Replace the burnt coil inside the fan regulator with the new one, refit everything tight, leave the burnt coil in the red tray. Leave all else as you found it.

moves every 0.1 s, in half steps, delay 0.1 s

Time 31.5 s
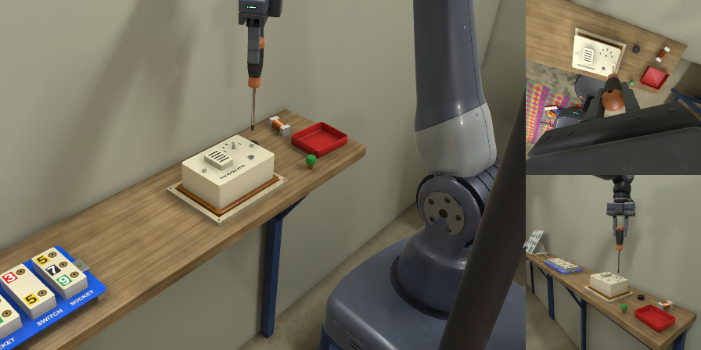C535 R501615507502600500515499599031e555542444

hold
hold
R502498499
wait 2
R501514502
R501528504497500500500
R502532503
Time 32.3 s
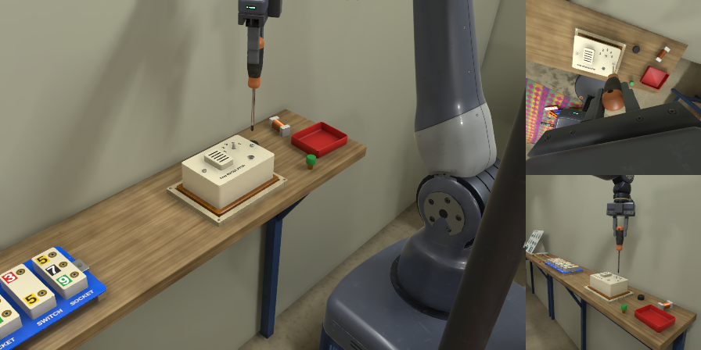C535 R501615507502600500516499599031e555542444

R502526503
R503520500
R502514499
R502514499
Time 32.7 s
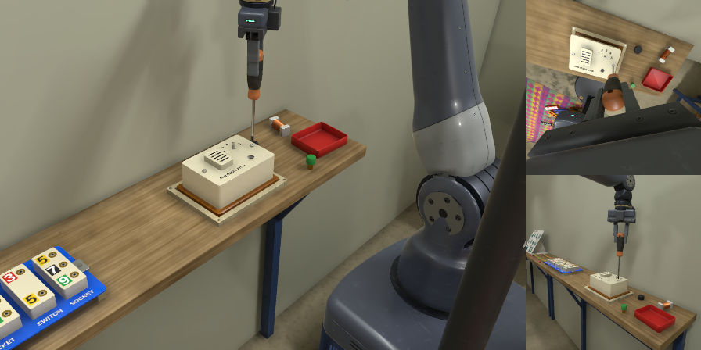C535 R501622508503600499515501599031e554543446

R502514499500492500500
R502510499500452500500
R502510499500408500500
R503510498500384500500
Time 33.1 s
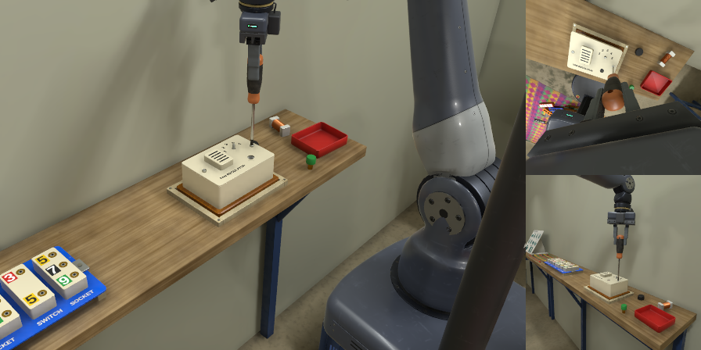C535 R501624508503600499509501600031e553543446

R503510498500380500500
R503510498502380499500
R503510498502380499500
R504508499502380499500
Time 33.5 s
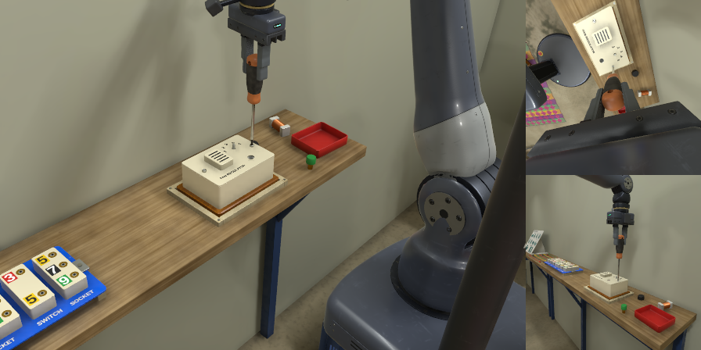C535 R501624507502600502425500566031e554542445

R503508500502380499500
R503508500500380497500
R503508500502378499500
R506508501502380499500
